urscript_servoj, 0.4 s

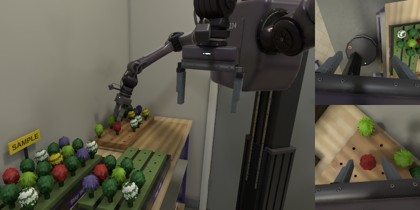R joints 41 84 -70 93 -39 -3 81, 467 -470 145, 37 9 -92, 23 -97 0, 62. L joints 157 62 -135 137 -83 31 -159, 332 258 417, 0 0 -100, 72 -70 0, 110. Torso joints 837. Base. Camera 566 690 546, -26 -93 -28, -96 26 2
servoj([0.7212, 1.4654, -1.2200, 1.6231, -0.6859, -0.0530, 1.4181]) # right
rq_move(111) # right
servoj([2.7423, 1.0879, -2.3574, 2.3955, -1.4417, 0.5338, -2.7719]) # left
rq_move(0) # left
set_torso([0.837])
set_base([0.000, 0.000, 0.0000])

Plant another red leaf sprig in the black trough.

servoj([0.6678, 1.3851, -1.2529, 1.5277, -0.5985, -0.0557, 1.3775]) # right
set_base([0.000, 0.000, 0.0001])
